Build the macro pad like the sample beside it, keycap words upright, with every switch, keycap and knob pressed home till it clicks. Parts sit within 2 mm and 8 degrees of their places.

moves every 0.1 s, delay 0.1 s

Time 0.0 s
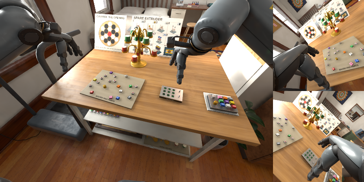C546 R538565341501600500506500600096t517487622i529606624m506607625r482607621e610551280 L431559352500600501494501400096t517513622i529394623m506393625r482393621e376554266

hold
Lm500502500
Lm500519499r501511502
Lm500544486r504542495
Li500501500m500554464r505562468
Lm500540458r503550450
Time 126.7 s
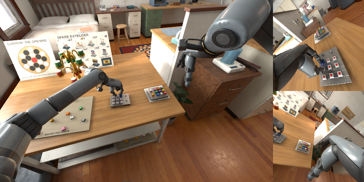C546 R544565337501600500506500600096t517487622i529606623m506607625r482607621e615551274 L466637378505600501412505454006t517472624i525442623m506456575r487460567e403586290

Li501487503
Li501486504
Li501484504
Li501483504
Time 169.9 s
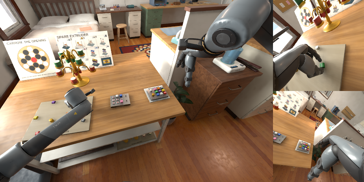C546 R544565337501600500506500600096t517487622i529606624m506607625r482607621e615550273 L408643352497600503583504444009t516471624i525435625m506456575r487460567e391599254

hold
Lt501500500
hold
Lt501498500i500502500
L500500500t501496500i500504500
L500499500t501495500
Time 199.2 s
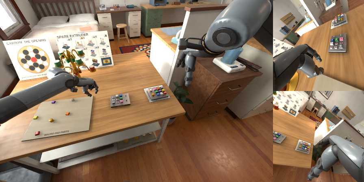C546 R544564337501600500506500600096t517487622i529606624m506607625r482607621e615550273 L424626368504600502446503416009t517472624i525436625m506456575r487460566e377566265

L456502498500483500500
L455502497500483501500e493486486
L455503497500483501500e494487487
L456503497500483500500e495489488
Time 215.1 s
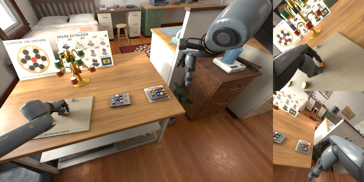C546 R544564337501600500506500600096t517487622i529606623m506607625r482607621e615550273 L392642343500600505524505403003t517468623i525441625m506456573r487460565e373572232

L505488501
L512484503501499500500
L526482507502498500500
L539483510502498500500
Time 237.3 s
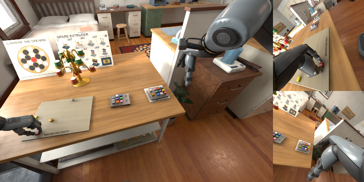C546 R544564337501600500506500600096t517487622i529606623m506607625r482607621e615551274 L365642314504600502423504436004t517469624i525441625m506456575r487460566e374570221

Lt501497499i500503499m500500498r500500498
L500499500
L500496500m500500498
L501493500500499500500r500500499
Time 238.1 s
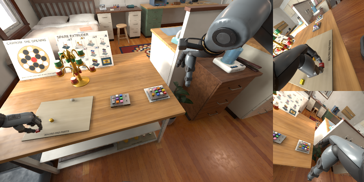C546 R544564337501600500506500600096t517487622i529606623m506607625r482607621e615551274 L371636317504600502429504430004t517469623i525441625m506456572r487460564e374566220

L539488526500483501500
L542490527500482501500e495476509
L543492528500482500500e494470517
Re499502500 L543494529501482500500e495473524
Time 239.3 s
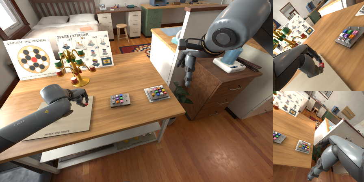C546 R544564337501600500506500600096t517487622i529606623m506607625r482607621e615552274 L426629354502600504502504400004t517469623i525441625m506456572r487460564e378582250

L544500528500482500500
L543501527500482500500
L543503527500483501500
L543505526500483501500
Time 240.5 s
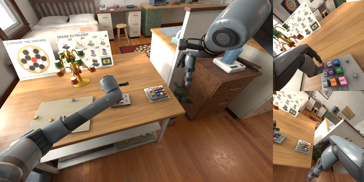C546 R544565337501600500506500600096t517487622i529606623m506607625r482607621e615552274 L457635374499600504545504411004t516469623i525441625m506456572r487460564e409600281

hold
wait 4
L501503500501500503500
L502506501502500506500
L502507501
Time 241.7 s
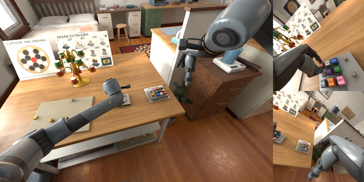C546 R544564337501600500506500600096t517487622i529606623m506607625r482607621e615552274 L457638374494600506545508411004t516469623i525441625m506456572r487460564e411601281

hold
hold
hold
hold
Lt500499500i500501500
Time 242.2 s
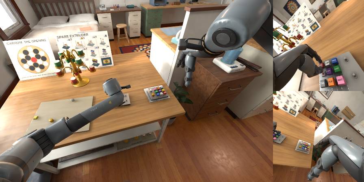C546 R544564337501600500506500600096t517487622i529606623m506607625r482607621e615552274 L457638374494600506545508411004t516469623i525441625m506456572r487460564e411601281

L500500500500499501500t499500500i500501500
Lt500501500i500499500
L500499500500500500500t500502500i500498500
L500497500t500503500i500497500e496497501
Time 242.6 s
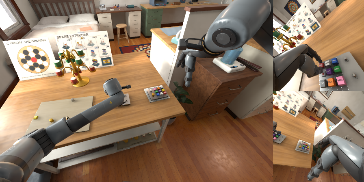C546 R544565337501600500506500600096t517487622i529606623m506607625r482607621e615552274 L457638374494600506545508411006t516470624i525440625m506456572r487460564e411600282

L499494499t500503500i500496500
L499492497498500498500t501500500m500500502r500500501
L500492495495500495500i500498500r500500502
L501495492492500493500m500500502r500500502
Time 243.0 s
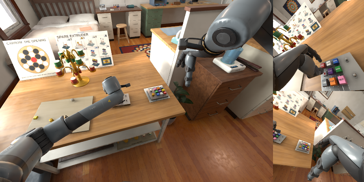C546 R544564337501600500506500600096t517487622i529606623m506607625r482607621e615552274 L457635373497600502545503411009t517472624i525436625m506456573r487460565e410599282

L501499490491500492500
L500506493494500494500m500500501r500500501
L500511498
L500514500
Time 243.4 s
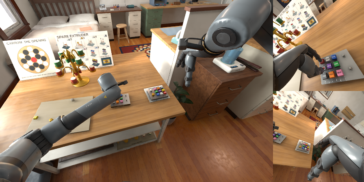C546 R544564337501600500506500600096t517487622i529606623m506607625r482607621e615552274 L458636370506600494545493411008t517471624i525438625m506456575r487460566e409600281

L501517499i500498500
L501517498i500497501
Li500495501
hold
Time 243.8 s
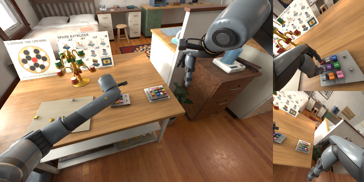C546 R544564337501600500506500600096t517487622i529606623m506607625r482607621e615552275 L458636372506600497546495411007t517471624i525439623m506456575r487460567e409601281

Li501494502
Li501493503
hold
Li501492503
Li501491503
L501514498
L501507498i501490504
L501498499
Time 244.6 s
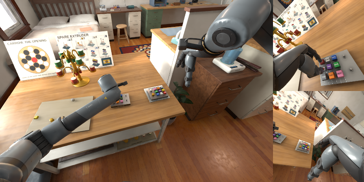C546 R544564337501600500506500600096t517487622i529606623m506607625r482607621e615552275 L458636371505600496545494411008t517471624i525437625m506456575r487460567e409601281

L500493500
L498488501
L491483497500497500500i500504498e494494501
L481482493500493501500i499506498e489494497
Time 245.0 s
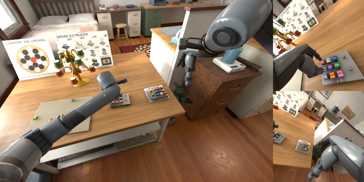C546 R544564337501600500506500600096t517487622i529606623m506607625r482607621e615552274 L456631369506600494547492412012t517471624i526431627m506456575r487460567e408599280

R499500499 L468486489501488501500i500505498e486497490
L459491487501484501500e483500484
Re501497499 L456495486501483501500e484500482
L456496486501483501500e485500482
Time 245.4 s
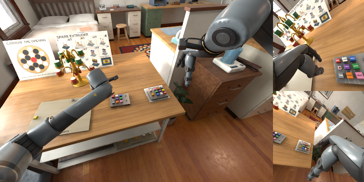C546 R544564337501600500506500600096t517487622i529606623m506607625r482607621e615551274 L440626364506600497565494424009t517471624i525436625m506456575r487460567e401599274

R501500499 L456498486501483502500e486500482
L456499485500482502500e487500483
L456500485500482502500
L455501486501483502500
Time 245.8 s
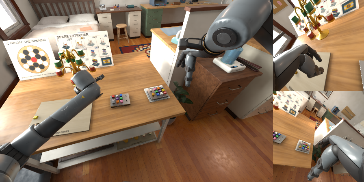C546 R544564337501600500506500600096t517487622i529606623m506607625r482607621e615551274 L420626358504600499583496444009t517471624i525436625m506456575r487460567e395598266

L455502486501483502500
L456502485500483502500
L456502485500482502500e491497486
R500500500 L456503486500482502500e492496487
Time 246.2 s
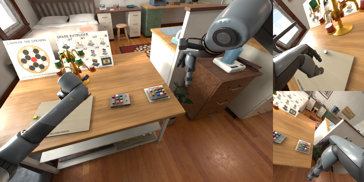C546 R544564337501600500506500600096t517487622i529606623m506607625r482607621e615551274 L401626351502600501595499468009t517471624i525436625m506456575r487460567e392598259

L456504486500483502500e494498488
L456504485500483502500e494498489
L456505485500483502500
L456506486500483502500
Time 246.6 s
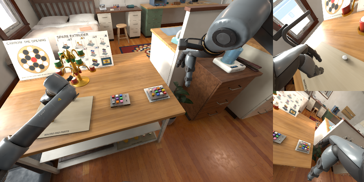C546 R544564337501600500506500600096t517487622i529606623m506607625r482607621e615551274 L381628345500600502600501494009t517471624i525436625m506456575r487460567e389597254

L456506486500483502500
L456507485499482502500
L456509486499482502500e497496500
L458511487500483502500e497495501
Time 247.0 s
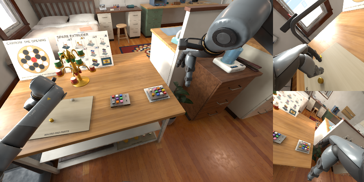C546 R544564337501600500506500600096t517487622i529606623m506607625r482607621e615551274 L361632339497600501598503521009t517471624i525436625m506456575r487460567e388597253

L465512489500487502500
L474514491499490501500
L486513495500494501500
L496511499
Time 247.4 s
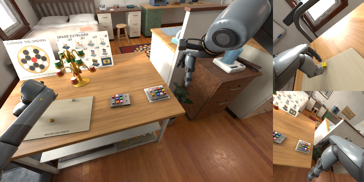C546 R544565337501600500506500600096t517487622i529606623m506607625r482607621e615551273 L349638335496600500593504536009t517471624i525436625m506456575r487460567e388596254

L501507500
hold
hold
hold
hold
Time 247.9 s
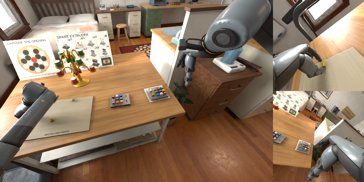C546 R544565337501600500506500600096t517487622i529606623m506607625r482607621e615551274 L349640335495600500593504536009t517471624i525436625m506456575r487460567e389597254

L497503499499501500500
L494506499499502500500
L495507500500502500500
L498507500
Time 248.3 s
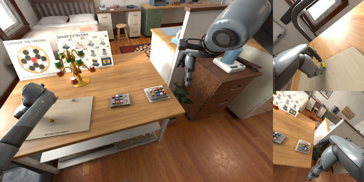C546 R544565337501600500506500600096t517487622i529606623m506607625r482607621e615551273 L348642335495600499594505534009t517471624i525436625m506456575r487460567e389597253

hold
L501501500
hold
Lt500501500
Lt500498500i500503500
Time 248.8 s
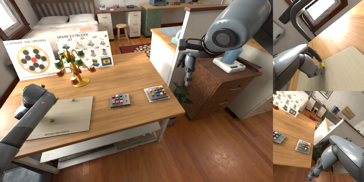C546 R544565337501600500506500600096t517487622i529606623m506607625r482607621e615551274 L348643335495600500594504534008t517471623i525436625m506456575r487460567e389597253

L500500500t500496500i500505500
L500499500i500505500
Lt500496500i500506500
Lt500499499i500502499
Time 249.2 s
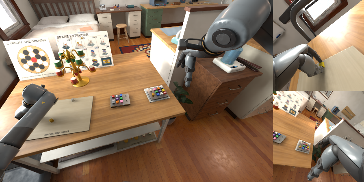C546 R544565337501600500506500600096t517487622i529606624m506607625r482607621e615551273 L348642335495600500594504534004t517468624i525440626m506456575r487460567e389597253

L500499500t500498499i500502499m500500499r500500499
Lm500500498r500500498
hold
L500499500m500500498
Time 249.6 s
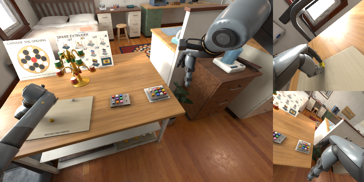C546 R544565337501600500506500600096t517487622i529606623m506607625r482607621e615551273 L348642335495600500594505534004t517468623i525440625m506456573r487460565e389597253

L500496500
L500493500
L504490501500503500500
L508488502500507500500
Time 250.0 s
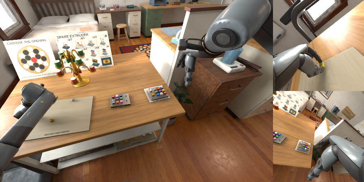C546 R544565337501600500506500600096t517487622i529606623m506607625r482607621e615551273 L349639335495600500595504532004t516468623i525440625m506456572r487460565e388597253

L514488504500511501500
L519490505500515501500
L522492506500517500500e493496488
L522493507500518500500
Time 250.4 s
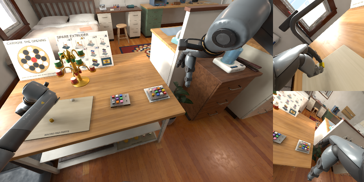C546 R544564337501600500506500600096t517487622i529606623m506607625r482607621e615551274 L356635337494600501599506512004t516468623i525440625m506456572r487460565e386595248

L522494507500518501500
L523495507500518501500
L523495507501518501500
L522495507501518500500
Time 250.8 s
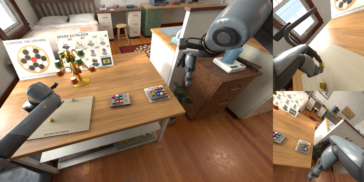C546 R544564337501600500506500600096t517487622i529606623m506607625r482607621e615551274 L366632341493600503598508484004t516468623i525440625m506456572r487460565e384594244

L522496506500519500500
L523497507501519500500e495493492
L523497507501518500500e495492493
L522497507501518501500
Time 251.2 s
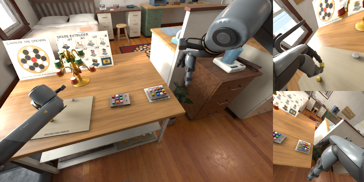C546 R544564337501600500506500600096t517487622i529606623m506607625r482607621e615551274 L377631344493600506590509457004t516468623i525440625m506456572r487460565e382591241

L522498506501518501500
L522498506501518500500
L523497507501518500500
L523498507501518500500
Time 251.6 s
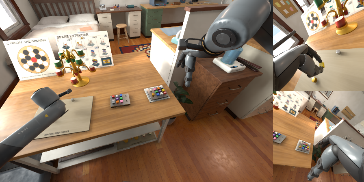C546 R544565337501600500506500600096t517487622i529606623m506607625r482607621e615551274 L387630347494599509574511434004t516468623i525440625m506456572r487460565e381589238

L522498507501518500500
L522498507501519500500e495491498
L522498506501519500500
L522499506501518500500
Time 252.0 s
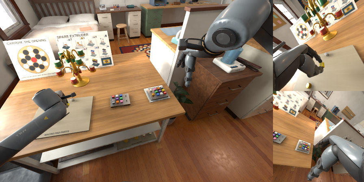C546 R544565337501600500506500600096t517487622i529606623m506607625r482607621e615551273 L397629350496599511552512416004t516468623i525440625m506456572r487460565e379586238

L522499507501518500500
L523499507501518499500
L523499507501518499500
L522498507501518500500
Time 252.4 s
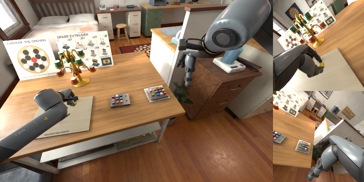C546 R544565337501600500506500600096t517487622i529606623m506607625r482607621e615551273 L407629353499599513528513405004t516468623i525440625m506456572r487460565e378584239

L522498507501519500500
L523499507501519499500
L522500507501518499500
L522499507501518499500e496488511
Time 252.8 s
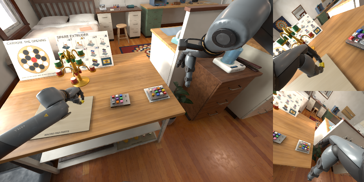C546 R544565337501600500506500600096t517487622i529606623m506607625r482607621e615551274 L417628356503599515500515401004t516468623i525440625m506456572r487460565e377580242

L523499507501518499500e496487513
L522500507501518499500
L522500507501518499500
L523500507501518499500
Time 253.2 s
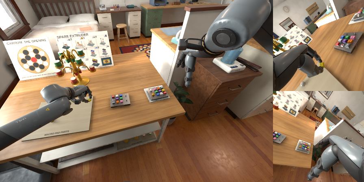C546 R544564337501600500506500600096t517487622i529606623m506607625r482607621e615551274 L427628359508599515473516405004t516468623i525440625m506456572r487460565e375575249

L523500507501519499500
L522500507501519499500
L522500507501518499500
L522501507500518499500
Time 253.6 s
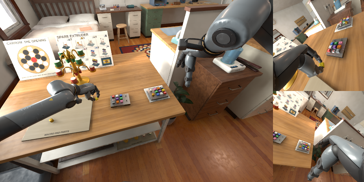C546 R544564337501600500506500600096t517487622i529606623m506607625r482607621e615551274 L437628362513598513448518417004t516468623i525440625m506456572r487460565e376571258

L523501507500519499500
L523501507500519499500
L523502506500518499500
L523502506501518499500
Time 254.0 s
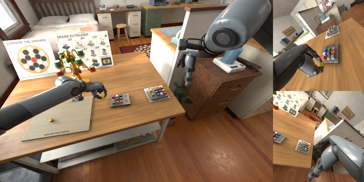C546 R544564337501600500506500600096t517487622i529606623m506607625r482607621e615551274 L447629365517598509427519434004t516468623i525440625m506456572r487460565e380573268

L523503507501519498500
L522504507500518498500
L519505506500515499500
L515507504500512500500
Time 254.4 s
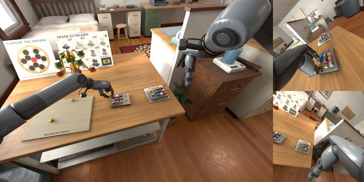C546 R544564336501600500506500600096t517487622i529606623m506607625r482607621e615551273 L456631368521598505413521456004t516468623i525440625m506456572r487460565e388579277

L508509502500507500500
L502510500
L499506500
L499502500
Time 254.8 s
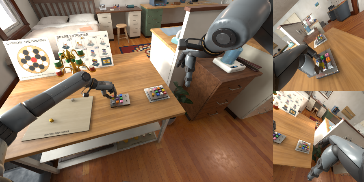C546 R544564337501600500506500600096t517487622i529606623m506607625r482607621e615551274 L459635369521598504410521461004t516468623i525440625m506456572r487460565e391581280

L500500500
hold
hold
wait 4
L500504500501498499500
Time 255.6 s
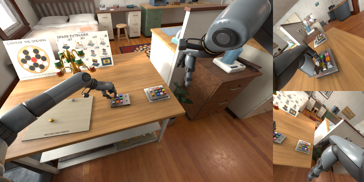C546 R544564337501600500506500600096t517487622i529606623m506607625r482607621e615551273 L459635369521598504410521461004t516468623i525440625m506456572r487460565e391581279

L499507499502496499500
L499507499
L500506500
L501504500
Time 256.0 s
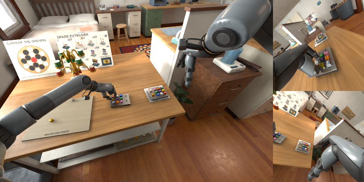C546 R544564337501600500506500600096t517487622i529606623m506607625r482607621e615551274 L458637369522597506412523458004t516468623i525440625m506456572r487460565e391582278

hold
Lr500500499
hold
hold
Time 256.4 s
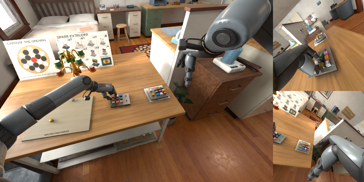C546 R544564337501600500506500600096t517487622i529606623m506607625r482607621e615551274 L458638369522597506412523458003t517468623i525440625m506456572r487460564e391582278

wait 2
Lt500499500i500501500
L500501500500499500500t501500500i500499500
Lt500501500
Lt500502500i500498500
L500501500500501500500t500502500i500498500
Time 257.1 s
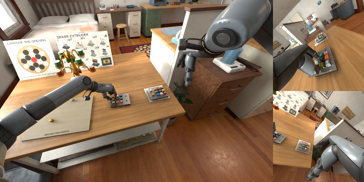C546 R544564337501600500506500600096t517487622i529606623m506607625r482607621e615551274 L458638369522597507412523458004t517468623i525439625m506456572r487460564e390582278

L500500500
L500497500i500498500
L500494500500500501500
L499492500499500504500t500499500i500498500
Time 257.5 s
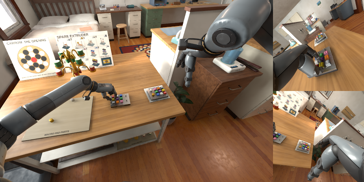C546 R544565336501600500506500600096t517487622i529606623m506607625r482607621e615551273 L458637369522597506412522458007t517470623i525438625m506456572r487460564e390582278

L496493500498500507500t500500501m500500501r500500501
L493495500496500511500t500501500m500500502r500500502
L492498499494500513500t500501500m500500502r500500502
L495499499496500509500m500500502r500500502
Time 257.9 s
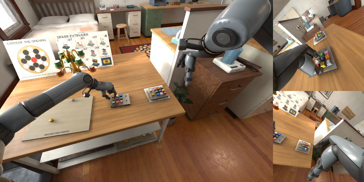C546 R544564337501600500506500600096t517487622i529606623m506607625r482607621e615551274 L456635368509600501410509458007t517470624i525436625m506456573r487460565e390578281

hold
hold
hold
hold
